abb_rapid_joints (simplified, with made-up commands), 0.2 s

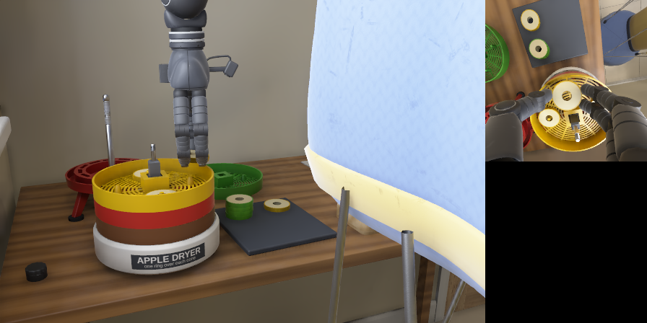R joints 105 9 -115 111 -64 7 31, 620 93 182, -1 -2 -100, -93 37 1, 48, tips 0 -36 177, 15 35 178, -15 35 178. Torso joints 768. Base. Camera -141 389 400, 85 -44 -28, -46 -89 0
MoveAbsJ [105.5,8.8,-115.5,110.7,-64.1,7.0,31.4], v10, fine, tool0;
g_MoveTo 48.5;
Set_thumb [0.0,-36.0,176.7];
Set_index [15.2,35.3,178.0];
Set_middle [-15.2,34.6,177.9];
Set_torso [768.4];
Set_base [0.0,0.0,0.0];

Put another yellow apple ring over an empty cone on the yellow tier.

MoveAbsJ [105.0,8.0,-115.4,110.4,-63.8,6.7,31.9], v60, fine, tool0;
g_MoveTo 33.7;
Set_thumb [0.0,-32.2,176.0];
Set_index [15.2,31.7,177.4];
Set_middle [-15.2,31.2,177.3];
